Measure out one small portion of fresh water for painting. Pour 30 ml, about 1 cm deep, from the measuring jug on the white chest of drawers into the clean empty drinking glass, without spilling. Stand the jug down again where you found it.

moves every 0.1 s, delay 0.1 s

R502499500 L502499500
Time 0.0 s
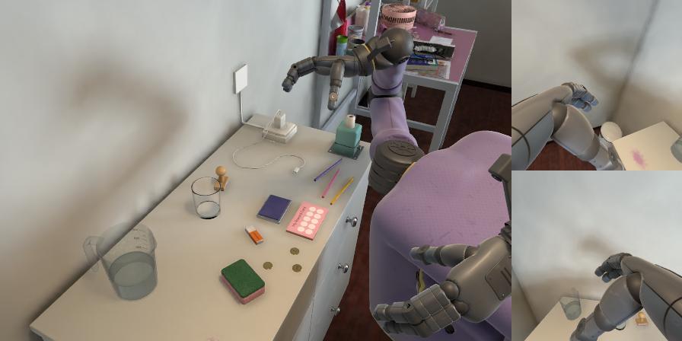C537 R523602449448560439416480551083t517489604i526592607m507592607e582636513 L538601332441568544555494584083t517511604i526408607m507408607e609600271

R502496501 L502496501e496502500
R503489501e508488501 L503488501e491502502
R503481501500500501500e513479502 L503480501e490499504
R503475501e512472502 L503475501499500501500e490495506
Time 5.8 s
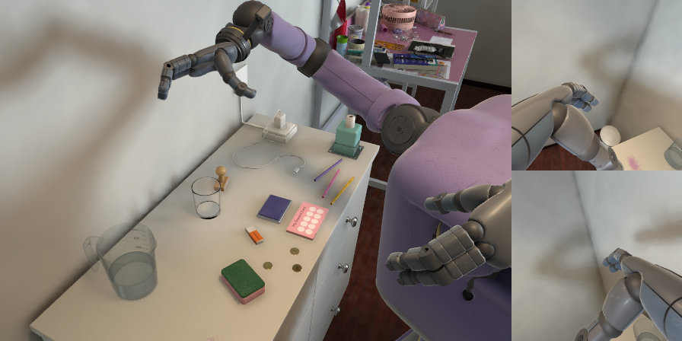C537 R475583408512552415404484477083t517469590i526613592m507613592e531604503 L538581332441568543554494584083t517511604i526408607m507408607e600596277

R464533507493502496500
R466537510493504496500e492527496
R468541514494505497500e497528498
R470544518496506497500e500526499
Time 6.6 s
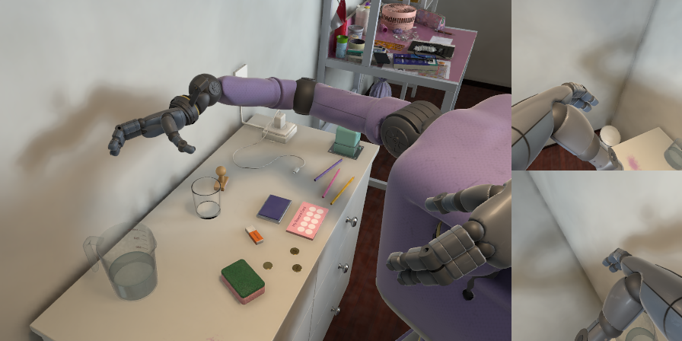C537 R445618421503536407401491493083t517469590i526613592m507613592e527629500 L538580332441568543554494584083t517511604i526408607m507408607e601595277

R487543528500509497500e508517502
R491540528500508497500e510515503
R493538527501508497500e509512503
R495534525502507498500e509509503
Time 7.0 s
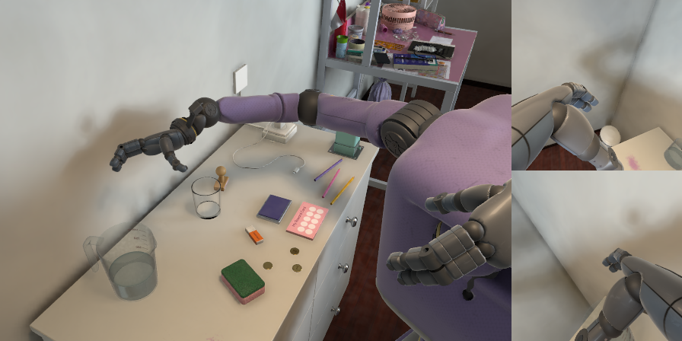C537 R438638434493535407400496506083t517469590i526613592m507613592e532637502 L538581332441568543554494584083t517511604i526408607m507408607e601596277

R498529523501507498500e508507503
R500525521501506498500e508508502
R501520518502505499500e506507501
R501515514502504499500e504504501
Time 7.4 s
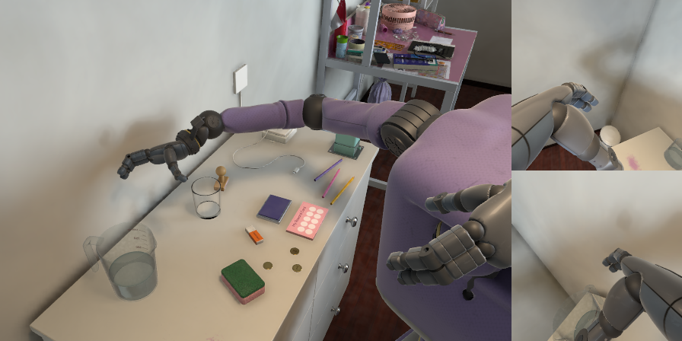C537 R436651444485538409401499516083t517469590i526613592m507613592e536642503 L538580332441568543555494584083t517511604i526408607m507408607e601596277

R501510510e502501501
R502505506500501499500e500501500
hold
hold
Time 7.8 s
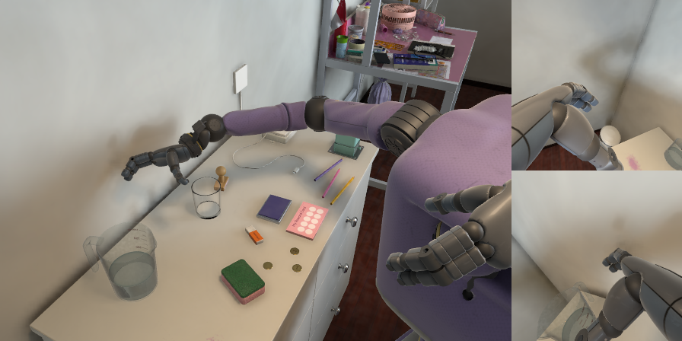C537 R436656448483539410402500519083t517469590i526613592m507613592e538643504 L538580332441568543554494584083t517511604i526408607m507408607e601596277

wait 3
R502497499
R503496499
hold
hold
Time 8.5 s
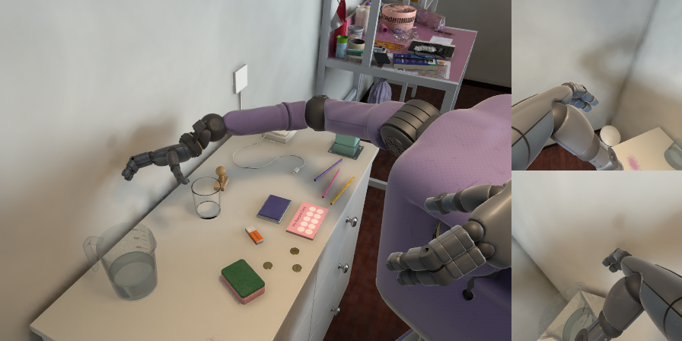C537 R436655448483539410402500519083t517469590i526613592m507613592e538643504 L538580332441568543554494584083t517511604i526408607m507408607e601596277

hold
Re499504498
Re500514494
R502498499e500521490
Re499523488
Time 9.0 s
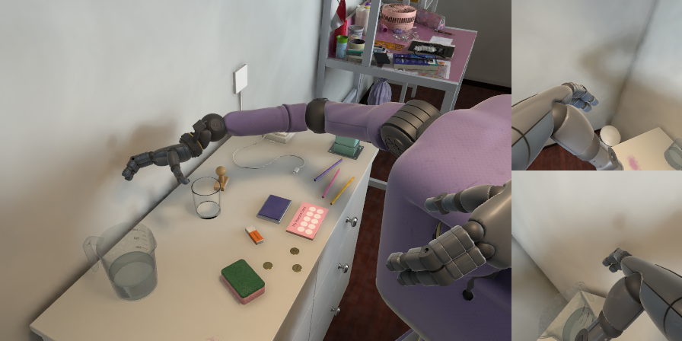C537 R436655448483539410402500519083t517469590i526613592m507613592e539646503 L538581332441568543554494584083t517511604i526408607m507408607e601596277

R502498498e498523486
Re497524483
R501498499e496524481
R501499499e495523479
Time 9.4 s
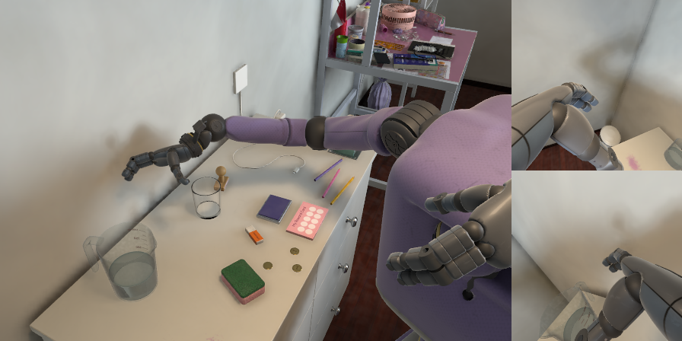C537 R436655448482539410402500519083t517469590i526613592m507613592e539656497 L538580332441568543554494584083t517511604i526408607m507408607e601595277

R501498499e495518481
R502498499e497509489
Re498503496
hold
